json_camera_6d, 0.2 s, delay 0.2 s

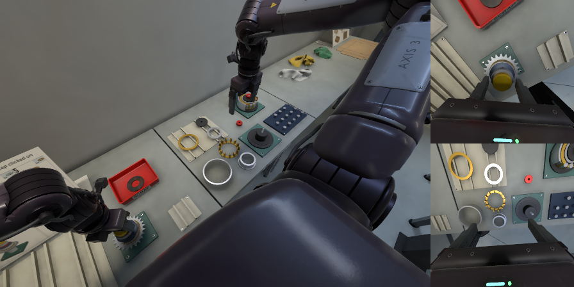R 107 -153 617, 0 62 79, 75 -52 41, 110. L -293 262 484, 0 61 79, 100 -6 5, 57. Base. Camera 674, 0 -61 -79
{"right": {"position": [0.107, -0.153, 0.617], "rotation": [-0.661, -0.592, 0.462, 0.751, -0.519, 0.409], "gripper": 0.110}, "left": {"position": [-0.293, 0.262, 0.484], "rotation": [-0.075, -0.787, 0.613, 0.997, -0.058, 0.048], "gripper": 0.057}, "base": [0.000, 0.000, 0.000]}

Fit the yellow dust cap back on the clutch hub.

{"right": {"position": [0.107, -0.153, 0.617], "rotation": [-0.661, -0.593, 0.461, 0.751, -0.520, 0.408], "gripper": 0.110}, "left": {"position": [-0.294, 0.245, 0.462], "rotation": [-0.075, -0.786, 0.613, 0.997, -0.058, 0.049], "gripper": 0.097}, "base": [0.000, 0.000, 0.000]}
